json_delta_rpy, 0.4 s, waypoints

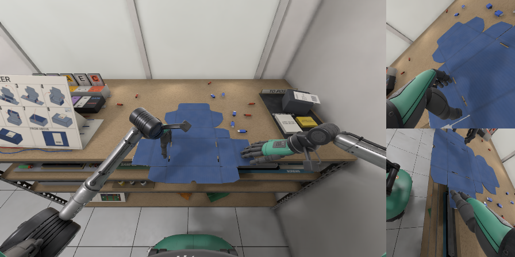R 386 -296 834, -11 -19 -97, 50 84 -22, 30, tips 56 104 75, 27 144 97, 5 153 101, -18 145 97, -40 123 85. L 448 107 873, -16 0 -99, -99 1 16, 70, tips 15 -4 125, 21 -89 125, 4 -89 125, -12 -90 122, -28 -91 108. Base. Head 0 42. Camera 120 0 1334, 68 0 -73, 0 -100 0

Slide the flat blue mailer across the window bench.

{"right": {"position": {"x": -3.1, "y": -1.6, "z": -3.4}, "rotation": {"roll": -1.3, "pitch": 1.3, "yaw": 0.2}, "grip": 0.27, "thumb": {"thumb_x": -0.4, "thumb_y": -0.3, "thumb_z": 0.2}, "index": {"index_x": 0.1, "index_y": 0.1, "index_z": -0.1}, "middle": {"middle_x": 0.4, "middle_y": -5.9, "middle_z": 6.3}, "ring": {"ring_x": -0.2, "ring_y": 0.2, "ring_z": 0.6}, "little": {"little_x": 0.2, "little_y": -0.6, "little_z": 0.9}}, "left": {"position": {"x": -39.9, "y": -75.0, "z": -15.0}, "rotation": {"roll": -0.4, "pitch": -3.6, "yaw": 0.2}, "thumb": {"thumb_x": 0.1, "thumb_y": 0.1, "thumb_z": 0.0}, "index": {"index_x": 0.2, "index_y": 0.0, "index_z": 0.0}, "middle": {"middle_x": 0.1, "middle_y": 0.5, "middle_z": 0.0}, "ring": {"ring_x": 0.0, "ring_y": -0.4, "ring_z": 0.0}, "little": {"little_x": 0.1, "little_y": 0.2, "little_z": 0.9}}, "base": {"forward": 0.3, "left": 0.3, "turn_left": 0.0}}
